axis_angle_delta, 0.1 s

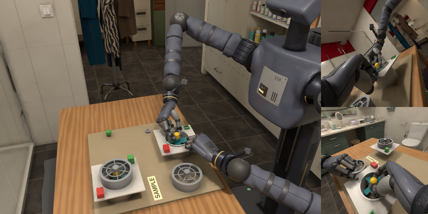R 463 -87 95, -23 61 -76, 94 35 0, 7, tips 15 32 124, 16 63 125, 6 45 63, -10 43 56, -22 42 51. L 436 -14 82, 26 -72 -64, -22 60 -77, 0, tips 21 -44 80, 17 -49 125, 6 -44 74, -10 -40 66, -22 -39 60. Base. Camera 837 703 757, -31 -79 -52, -93 37 -2

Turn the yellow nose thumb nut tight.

right position: 0.1 -0.2 -0.2; rotation: -0.52 -0.08 -0.85 0.3; gripper: 0.0; thumb: 0.6 3.6 -1.7; index: 0.6 -3.4 -1.7; middle: 0.0 0.0 0.0; ring: 0.0 0.0 0.0; little: 0.0 0.0 0.0
left position: 0.0 -0.1 -0.2; rotation: 0.77 0.55 -0.33 0.2; thumb: 0.0 0.0 0.0; index: 0.1 0.6 -0.2; middle: 0.0 0.0 0.1; ring: 0.0 0.0 -0.1; little: 0.0 0.0 0.0
base: 0.0 0.0 0.0
